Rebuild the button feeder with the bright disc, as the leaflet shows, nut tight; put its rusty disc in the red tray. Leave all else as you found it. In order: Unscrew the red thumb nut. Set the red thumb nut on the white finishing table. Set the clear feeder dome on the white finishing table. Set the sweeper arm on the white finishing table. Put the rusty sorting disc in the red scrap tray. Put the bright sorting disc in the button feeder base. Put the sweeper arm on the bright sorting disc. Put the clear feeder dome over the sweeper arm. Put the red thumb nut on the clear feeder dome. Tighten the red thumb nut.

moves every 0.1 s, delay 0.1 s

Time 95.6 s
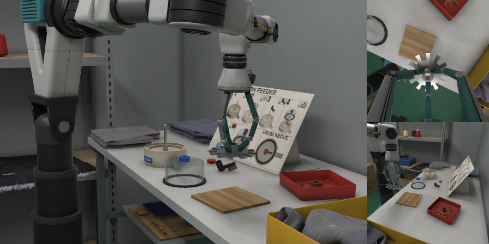C510 R530572572500600500537500407023t500483699i514508699m483511699e511489489

R474498567e544520553
R474498567e542518559
R474497567e539515564
R473497567500499500500
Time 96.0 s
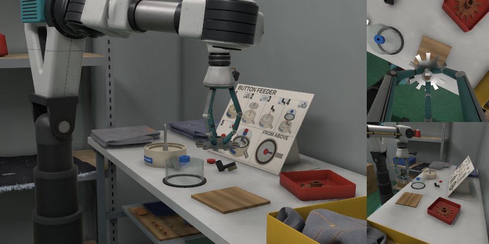C510 R523572594500600500538500407023t500483699i514508699m483511699e526496509

R473497567
R473498567501499500500
R474498567
R474498567
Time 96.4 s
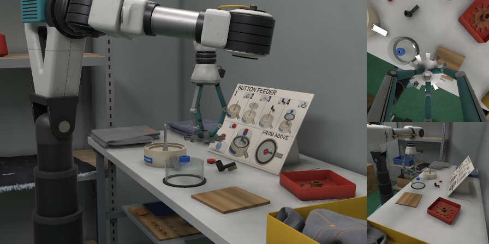C510 R515572616500600500539500408023t500483699i514508699m483511699e536501533

R474497567
R473497567
R473497567500499500500
R473498567
